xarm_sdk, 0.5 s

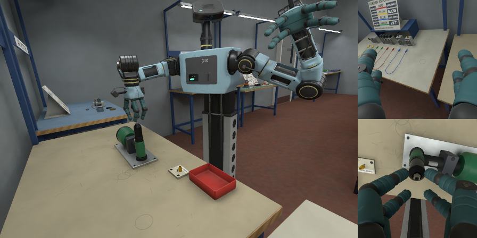R 505 -86 211, -1 0 -100, -11 -99 0, 21, tips 19 -20 130, 19 18 130, -19 18 130, -19 -18 130. L 375 456 482, 92 22 -34, 11 -95 -30, 112, tips 19 66 131, 19 -66 131, -19 -66 131, -19 66 131. Base. Camera 948 521 399, -74 -62 -27, -63 78 -6
right.set_servo_cartesian([504.6, -85.7, 211.1, 179.8, 0.3, -6.6])
right.set_gripper_position(161)
right.move_thumb(18.6, -19.5, 130.0)
right.move_index(18.6, 17.8, 129.6)
right.move_middle(-18.6, 17.8, 129.6)
right.move_ring(-18.6, -17.8, 129.6)
left.set_servo_cartesian([375.4, 455.5, 481.7, -139.1, -63.2, -30.9])
left.set_gripper_position(850)
left.move_thumb(18.6, 66.1, 131.0)
left.move_index(18.6, -66.1, 131.0)
left.move_middle(-18.6, -66.1, 131.0)
left.move_ring(-18.6, 66.1, 131.0)
base.move(0.0, 0.0, 0.0)

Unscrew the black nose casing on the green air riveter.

right.set_servo_cartesian([503.4, -85.8, 135.5, 179.9, 0.2, -6.5])
right.set_gripper_position(228)
right.move_thumb(18.6, -23.3, 131.3)
right.move_index(18.6, 22.9, 131.0)
right.move_middle(-18.6, 22.9, 131.0)
right.move_ring(-18.6, -22.9, 131.0)
left.set_servo_cartesian([375.5, 455.4, 481.8, -138.9, -63.2, -31.1])
base.move(0.0, 0.1, 0.0)
